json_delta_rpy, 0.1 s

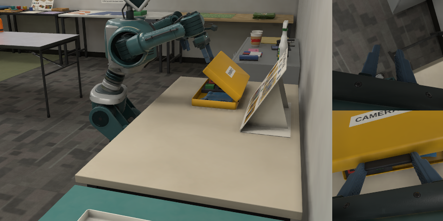R 421 -20 191, 38 -9 -92, -24 -97 0, 80. L 300 475 147, 29 24 -93, 65 -76 1, 28. Base. Camera 325 -1879 598, -6 94 -35, 100 6 -1

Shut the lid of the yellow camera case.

{"right": {"position": {"x": -11.5, "y": 2.9, "z": -19.5}, "rotation": {"roll": 0.3, "pitch": 1.5, "yaw": 0.1}, "grip": 0.63}}
